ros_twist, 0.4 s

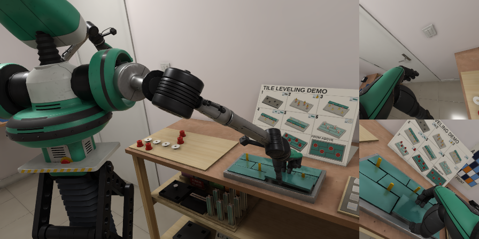R 75 -712 907, 10 -6 -99, 85 -51 12, 42, tips 15 14 124, 24 71 125, 6 71 125, -10 43 56, -22 42 51. L 548 60 1295, 0 0 -100, -100 0 0, 96, tips 15 12 123, 21 -106 124, 4 -106 125, -13 -107 122, -28 -104 102. Base. Camera -705 -555 1412, 92 21 -33, 18 -97 -13

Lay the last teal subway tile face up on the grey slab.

right_twist: {linear: {x: 0.000, y: -0.001, z: -0.023}, angular: {x: 0.00, y: 0.00, z: 0.00}}
right_gripper: {position: 0.027}
right_thumb: {thumb_x: 0.000, thumb_y: 0.000, thumb_z: 0.000}
right_index: {index_x: 0.000, index_y: 0.000, index_z: 0.000}
right_middle: {middle_x: 0.000, middle_y: 0.000, middle_z: 0.000}
right_ring: {ring_x: 0.000, ring_y: 0.000, ring_z: 0.000}
right_little: {little_x: 0.000, little_y: 0.000, little_z: 0.000}
left_twist: {linear: {x: 0.000, y: 0.000, z: 0.000}, angular: {x: 0.00, y: 0.00, z: 0.00}}
left_gripper: {position: 0.096}
left_thumb: {thumb_x: 0.000, thumb_y: 0.000, thumb_z: 0.000}
left_index: {index_x: 0.000, index_y: 0.000, index_z: 0.000}
left_middle: {middle_x: 0.000, middle_y: 0.000, middle_z: 0.000}
left_ring: {ring_x: 0.000, ring_y: 0.000, ring_z: 0.000}
left_little: {little_x: 0.000, little_y: 0.000, little_z: 0.000}
cmd_vel: {linear: {x: 0.000, y: 0.000}, angular: {z: 0.000}}
